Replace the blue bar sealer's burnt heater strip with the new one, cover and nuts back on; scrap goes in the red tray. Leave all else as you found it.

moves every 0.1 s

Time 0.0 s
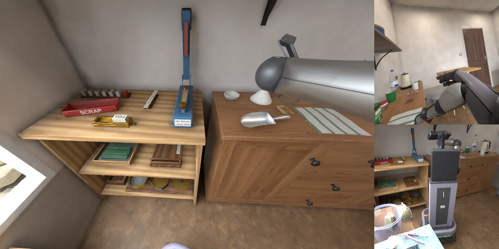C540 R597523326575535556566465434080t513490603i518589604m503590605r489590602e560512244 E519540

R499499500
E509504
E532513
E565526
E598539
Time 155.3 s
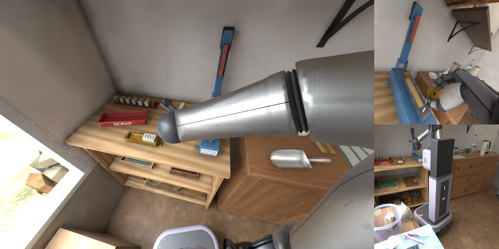C546 R519573326511584553590469531021t513522604i520555605m505556605r491537547e547506261 E493546

R499500500
R496502502498499500500e501503507
R493505506495499501500e503506515
R487511511490497501500e504511526
R482517516486496502500e499514531
R477522521482495502500e494517534
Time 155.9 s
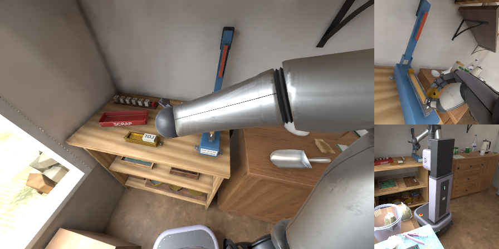C546 R516576329509588546590473535021t513522604i520555605m505556605r491537547e548509267 E493546

R474525523480494502500e489519535
R473528524479494502500
R474532523479494503500
R476537521480494503500
R478541519481495503500
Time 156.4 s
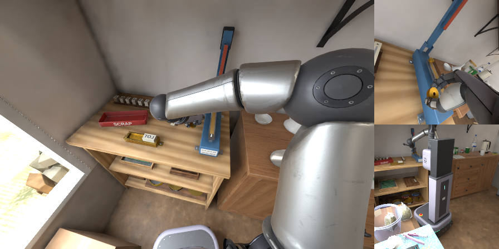C546 R506588337503598519587488548021t513522604i520555605m505556605r491537547e542517282 E493546

R481544517484495502500
R485545513487496502500
R489543509491497501500t499511497m501494498
R494539504494498501500
R497532502
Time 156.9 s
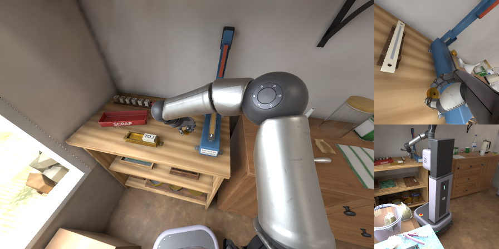C546 R500606342500600501584499554021t512522604i520555605m505557605r491537547e535528292 E493546

R499524500
R499516500
R499510499t500508498i499497499m500495498
R499505499t500503500i500499500m500498500
R500503499t500499500i500501500m500501500
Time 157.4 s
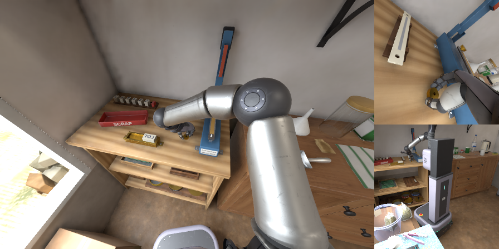C546 R499614342500600500584500554021t512522604i520555605m506557605r491537547e534531294 E493546

R500503499t500498500i500502500m500502500
R500504499t500497500i500504500m500504500
Rt500496500i500505500m500504500
R500503499t501494500i500506500m500506500r500499504
Rt501493500m499506500r501498505
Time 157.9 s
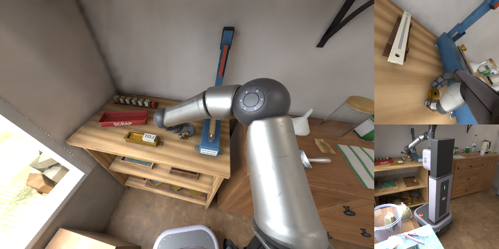C546 R499614342500600500584500554028t512520604i520560605m506561605r491536548e533531294 E493546

Rt501493500i500503500m499506500r501498505
Rt501493501i500503501r500498505
Rt501494501m500503501
R500500500t501492501i500506501m500505501e502502502
R500496500m500502501r500500501e503500500
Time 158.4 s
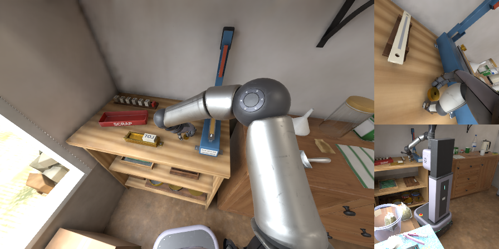C546 R499614343500600500584500554038t513513605i520562605m505566605r491533555e534531294 E493546

R501486501t501494500i500506500e506496497
R503471502t500500499e509490493
R507457505t500503500i500499500m500498500e513484489
R512448509500501500500t499504500e516482487
R518448514500503500500e517485488
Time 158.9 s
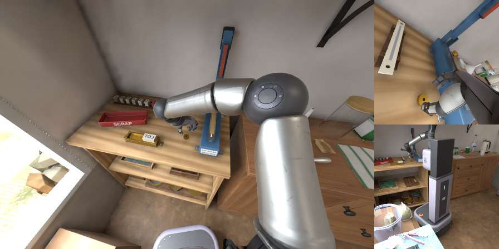C546 R502603344500600500584500554043t513511605i520567606m505567606r491534555e538527291 E493546

R525454518500507500500i500499500e515491492
R532464524500513500500t500501500m500499500e512498498
R539475530500518500500e508505504
R543483534500522499500e504512510
R545488535500524499500
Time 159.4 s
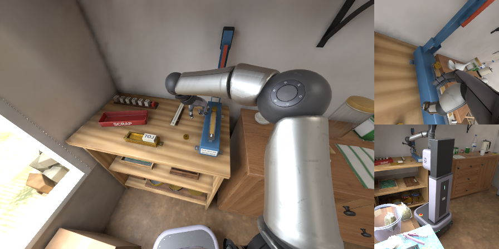C546 R515589354500600500593501538041t513513605i520566606m505566606r491534555e542526291 E493546

R545490535500525499500
R545492534501524500500
R540497530501521500500t500503500i500498500m500498500
R531504524501517500500t501509499i500495500m500495499r500500499
R520511516501512499500t500503500i500498500m500498500r500500501
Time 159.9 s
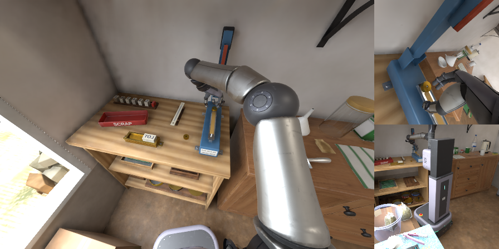C546 R532587367499600500600501507036t513515604i520564606m505564606r491534555e540535297 E493546

R511517508t501512498i499493499m500493498r500500499
R504517503t499497500i500501500m500501500r500500501
R501513500i500501500
R500508499500500500500
hold
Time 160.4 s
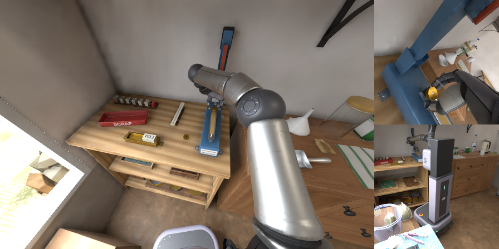C546 R535593370500600500600500501034t512516604i520563605m505563605r491534555e540539299 E493546

R499501499
hold
Rt500505500i500495500m500495500
hold
Ri500495500
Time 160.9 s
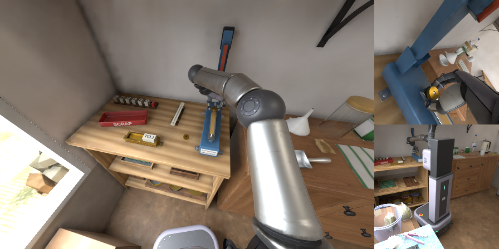C546 R535593370500600500600500501027t512519604i520559605m505559605r491534555e540540300 E493546

Rt500504500i500495500m500495500
hold
Rt500503500m501500500
Rt501504499i500497499m500498499
Rt502515496i499492498m500492497r500500498
Rt503524492i498487496m499487495
Rt502518494i498490497m500490496r500500497
Ri498489497m500490497
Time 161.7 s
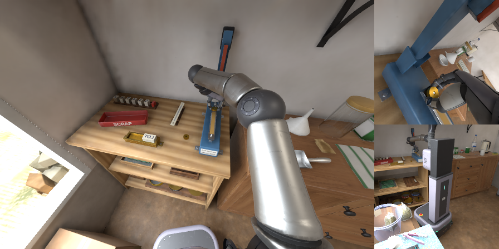C546 R535593370500600500600500501020t513523604i520556605m505557605r491534553e540540299 E493546

Rr500500498
Rr500500498
Rm500490496r500500498
Rt501516495i499490497r500500498
Rt501515496m500491497r500500498
R499499499500498500500t501514496i499492497m500492497r500501498
R499499499500490500500i499492498r500501498e510494497
R499499499500479500500
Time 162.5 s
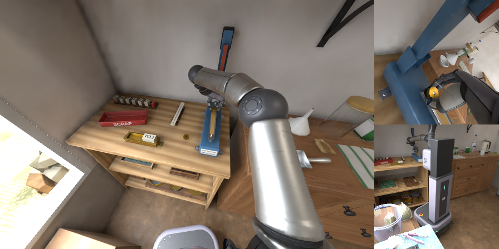C546 R535593370500600500600500506020t513523604i520555605m505556605r491534548e540539299 E493546

R499499499500462500500t501516496r500501499
R499498499500446500500t501517495i498491497m499491497r500501499e544475478
R499499499500435500500
R499499499500430500500t502517495r500501499
R499499499500429500500t502518495e562499475
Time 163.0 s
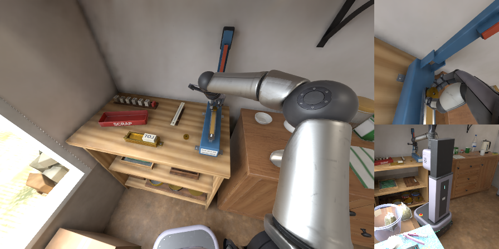C546 R535593370500600499566500575020t513522604i520555605m504555605r491536547e557531291 E493546

R499499499500429501500t502520493i499491497
R499499499500430501500t501521493i499490497m501491496
R499499499501431501500e551531488
R499499500502433500500
R499499500502434500500t501519494e531544502
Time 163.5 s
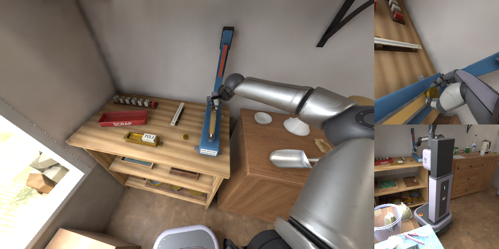C546 R534593370500600499475501597020t513523604i520554605m505556605r491536547e579539285 E493546

R499499500501434500500
R500499500501433500500t501518494i499492498m500492497
R499499500501431500500
R499499500501429501500t501517495i499493498
R498499500501436502500t500508498i499496499m500496499
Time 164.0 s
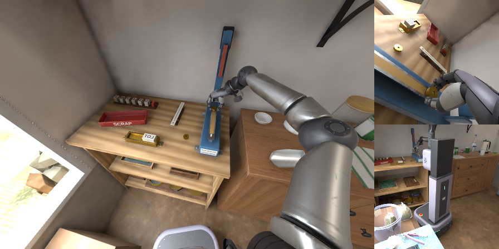C546 R535593370501600499407501537020t514522604i521555605m506556605r491536547e579553292 E493546

R498499500500448502500t499500500i499500500m499500500
R498499499500465501500t498498500i500501500m500502500
R499498498500480500500t498497500i500502500m500503500
R499498497500497499500t498497500i500503500m500504500
R499498497500512499500t499496500i500505500m500504500r500499502e518499492
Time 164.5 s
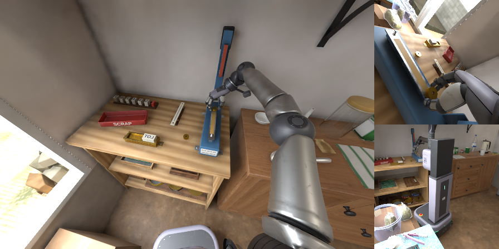C546 R535593370500600500400500501028t513518605i521558606m505559605r491536547e567557300 E493546

R500498498500531499500i499504500m500503500r500499504
R500498499500549499500t500498500m500502500r500499505
R500498499500561500500r500499505
R498499498501567501500i500501500m500501500r500499504
R496499498501568502500t500501500r500499504e514461471
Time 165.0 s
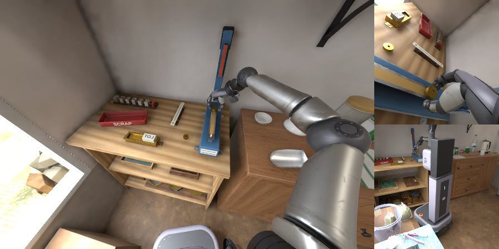C546 R535593370502600499426502567033t513516605i520562606m505562605r492534553e581551289 E493546

R494500498501569502500e487440476
R496500498501570501500e455423482
R501498498501572501500e433424487
R505497499501573500500
R506497500502574500500
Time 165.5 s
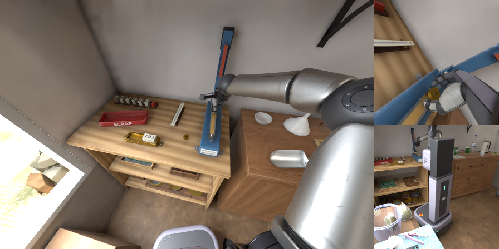C546 R534593369500600498515502599033t513517605i520562606m505562605r492534556e566525283 E493546

R504497501502574499500e423484510
R501498501502573499500e431502518
R499499500501573499500
R498500499501572500500
R497500498500565500500t500505500i500494500m500495500
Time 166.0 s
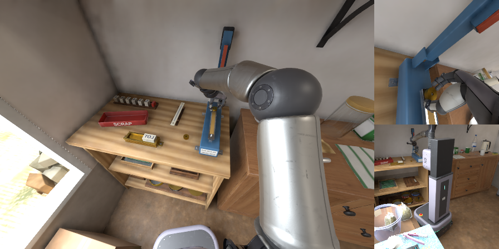C546 R536593370500600500592500539033t513517605i520562606m505562605r492534556e538525289 E493546

R497500498500552500500
R497500498500535500500t500505500i500494500
R498499498500519500500t500501500i500498500m499500500
R499499499500503500500t501509498i499495499m500497499r500500499
R500499499500488500500t502520494i498490497m500491497r500500497e507491495
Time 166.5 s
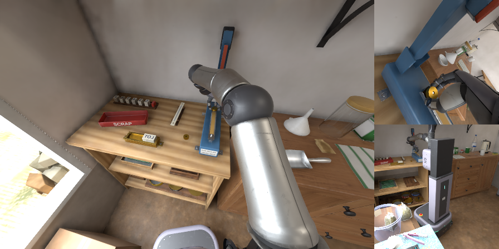C546 R535593370500600500600500502023t513522604i520557606m505558605r492534555e530535296 E493546

R500499499500471500500t503529488i498484494m500486494
R500499499500453500500
R500498498500439500500t503529488i498484495m499487495r500500498e537462471
R500498498500432500500r500500498
R500499498500428500500t502529488i498486495r500500498
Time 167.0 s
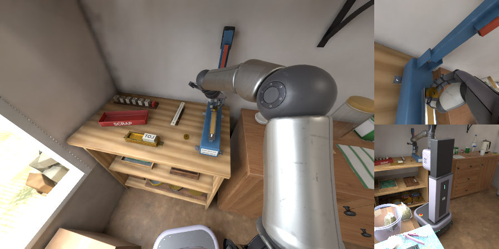C546 R535593370500600499575501566020t514523604i520555605m504555604r492534551e540523288 E493546

R499499498500427500500t501527490m500489496r500500498e568492479
R499499498501428500500t500522492i499489496m500492497r500500498
R499499498501429501500t499519494i498490497m501493497r500501498
R499499499501431501500t498514496i498493498m501494498r500501498e579545499
R500499499501432501500t498513496m501494498r500501498
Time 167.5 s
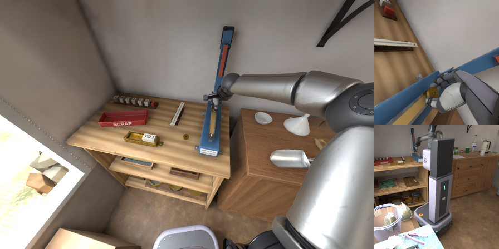C546 R534593369500600498485502599020t511523604i520555605m505557605r492535548e568527282 E493546

R501499500501433500500t500514496i499492498m500493498
R501499500501433500500t502516495i499491498m500492497r500501499
R501499500501432501500t503521493i499489497m499490496
R501499500501430502500t503522493
R501499500501431502500t502516496i499493498m500493498
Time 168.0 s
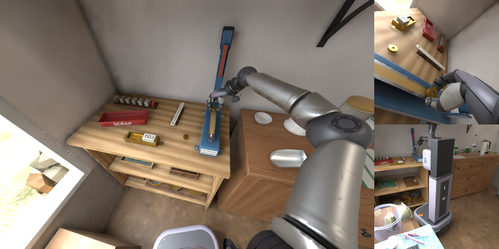C546 R535593369501600499411502546020t513523604i521555605m505556604r491536547e579548290 E493546

R500499500501442502500t500504499i499498500m500498500
R499499499501458502500t498499500i499500500m501501500
R498499499500484501500t498497500i499501500m500502500
R499500499500509500500t498497500i500503500m500504500
R500499499500536499500t498496500i500505500m500505500e535490477
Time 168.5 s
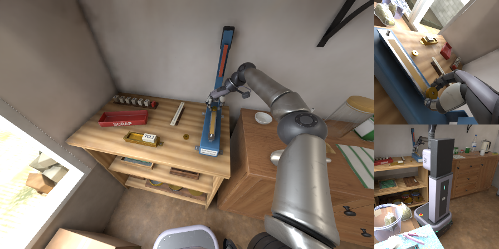C546 R535593369500600500401500513027t512519605i520558606m505559605r491536547e569553298 E493546

R500499499500555499500t499496499i500505499m500503500r500499504
R499498498501565500500t500498500m500502500
R497498498501567501500t501499500r500500505
R496499498501567501500i500501500r500499505
R495500498501566501500e470438480
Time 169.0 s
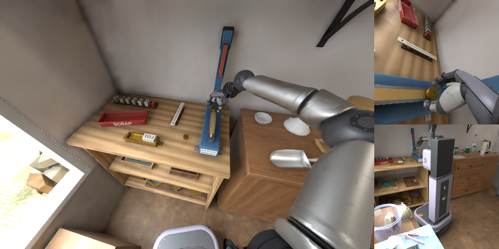C546 R535593370501600499448502585033t512516604i520562605m505562605r492534553e580542285 E493546

R497499499501567501500r500499503e439429484
R501498499501569501500
R505497500502572500500
R505496501502573500500
R503497501502573499500
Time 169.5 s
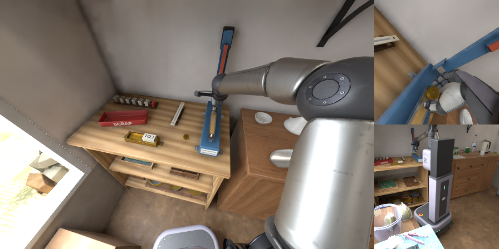C546 R535593369500600499540501591034t512516604i520562605m505562605r492534555e551519282 E493546

R500498501501573499500e431512518
R498500500501573499500
R497500499501572500500t500503500i500498500m500498500
R497500498501561500500t500505500i500496500m500495500
R496500498500547500500t500505500i500496500
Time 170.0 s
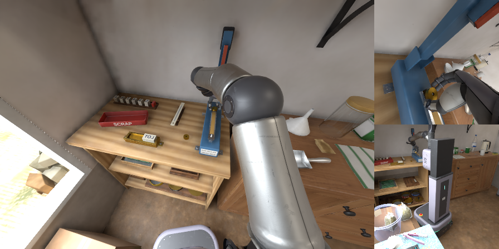C546 R536593370500600500598500518028t512519605i520560605m505559605r492534555e528529291 E493546

R497500497500529500500t500505500i500496500m500495500
R499500498499515500500t500504500i500496500m500496500
R499499498500506500500i500499500m500499500
Rt502512497i499495499m500494498r500500498
Rt503522492i498491497m499490495
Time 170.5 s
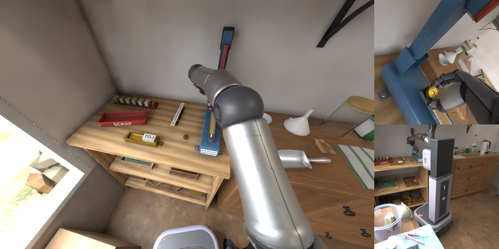C546 R535593369500600500600500499022t512523604i520557605m505557605r492534555e525535295 E493546

Rt503526489i498488496m499487494r500500497
R500499499t503525490i498487496
Rt503526490i498485496m500486495r500500498
R501497499t503524491i498486496r500500498
Rt502519493i499489497m500489496r500500498
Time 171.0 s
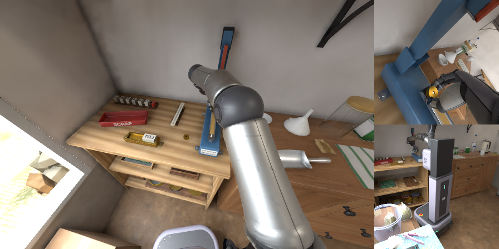C546 R535593369500600500600500499020t513523604i520556605m505555605r492534551e525535295 E493546

Rt502519494i499490497m500490496r500500498
Rt501517495i499492498m500492497r500500498
R501498498r500501498
Rt501518494i499492498m500491497r500501498
Rt501520493i499491497
R500498499500497500500r500501499
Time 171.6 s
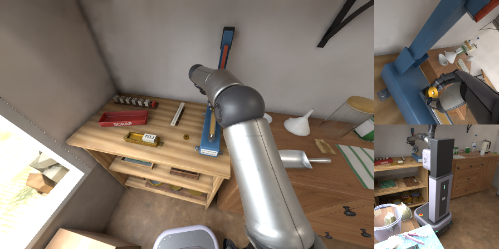C546 R535593369500600500600500499020t512523604i520556605m505555605r492535548e526535295 E493546

R500498499500488500500t501519494i498492498r500501499e505489493
R500498499500474500500t501518494m500492497
R501498499500456500500i499493498
R501498499500441500500t501517495e528460470
R501498498500433500500
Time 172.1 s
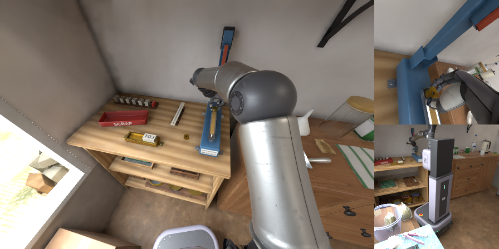C546 R536593370500600499588500547020t513522604i520555605m504554605r492536547e530526289 E493546

R500498498500429500500
R499498498501428500500e566482479
R499498498501427500500t498518494m501494497
R498499498501427501500
R498499499501427501500
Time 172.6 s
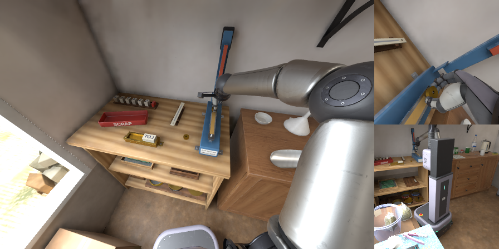C546 R535593369500600498508502600020t512524604i521557605m505556605r492536547e556520281 E493546

R498498499501429500500
R500498500501430500500t501515496m500490497
R501498500501430501500
R501498500501429501500
R501498499501428501500
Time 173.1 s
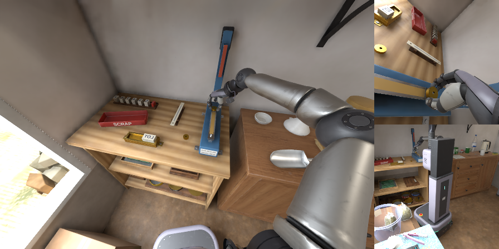C546 R535593369501600498421502562020t511523604i520556605m506556605r492536547e579543287 E493546

R500498499501431502500t501511497i499496499m499495498
R500498498501442502500t499502500i500499500m500499500
R499498498501460502500t498499500i500501500m500501500
R499498498501486501500t498497500i500502500m501502500
R499499498501512500500t499496500i500503500m500504500
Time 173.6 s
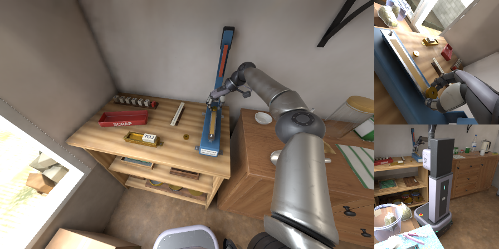C546 R535593369500600500400500507025t511520605i521558605m506558605r492536547e568553298 E493546

R500499498500538499500t499496500i500504500m500504500e535486475
R500499499500556499500t500496500i500502500m500504500r500500501
R499499499501566500500t501498500i500501500r500499504
R498498498501569501500t502499500i499501500
R497498498501570502500r500499505e491448473
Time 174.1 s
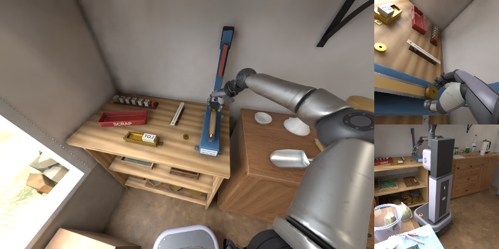C546 R535593369502600499435502576032t512517605i520561605m506562606r492535551e579543287 E493546

R497499498501569502500r500499504
R499499499501570501500r500499504
R501498499502571500500e419445492
R503497500502573500500
R502497501502573500500
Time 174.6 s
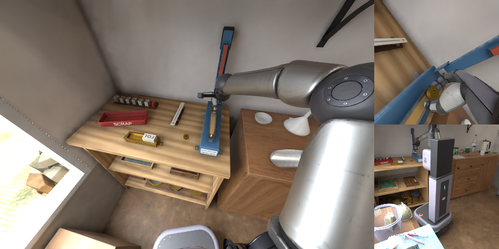C546 R535593369500600498527501596033t512516605i520562605m506562606r492534555e557520282 E493546

R501497501502573500500
R499498500501573499500e435516521
R498499499501573499500
R497500499500569499500t500506500i500496500m499494500
R497500499500557500500
